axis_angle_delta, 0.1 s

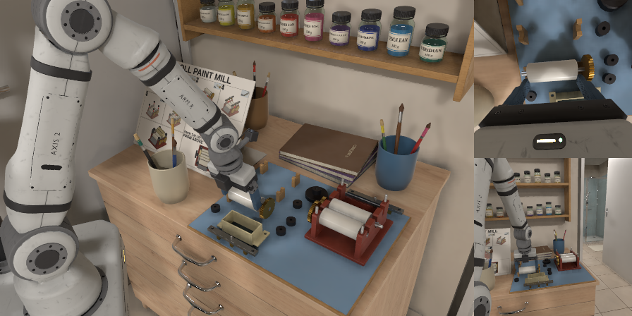R 478 156 59, 20 14 -97, 57 -82 0, 93. Camera 295 -613 722, 19 80 -57, 96 -27 -7

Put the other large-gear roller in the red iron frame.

position: 0.0 0.0 0.2; gripper: 8.3
